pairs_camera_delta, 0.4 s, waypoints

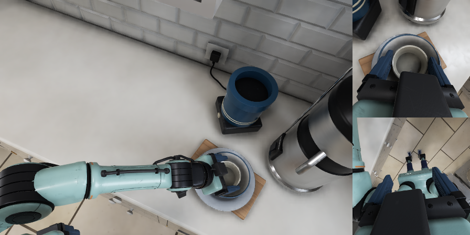R -159 241 378, -5 47 88, 37 83 -42, 94. L 154 167 716, 67 15 73, 29 85 -44, 82. Camera 781, 5 -47 -88

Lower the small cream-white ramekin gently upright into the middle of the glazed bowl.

R: position x=+0 y=+0 z=+0 | L: position x=+0 y=+1 z=+3 grip=+12
